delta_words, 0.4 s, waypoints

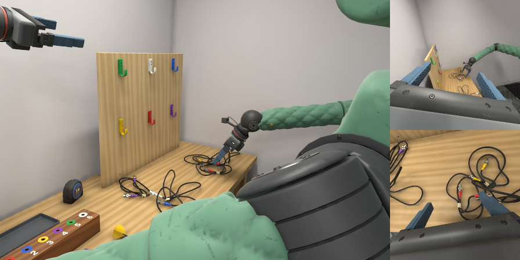R 124 437 1158, -55 82 16, 30 1 95, 110. L -306 -16 716, 59 7 81, 76 31 -58, 110. Base. Camera 522, 1 27 96, 100 -5 0

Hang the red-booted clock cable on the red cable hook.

R right 1 down 1 away 2 tipright 1 L left 1 away 1 tipaway 0
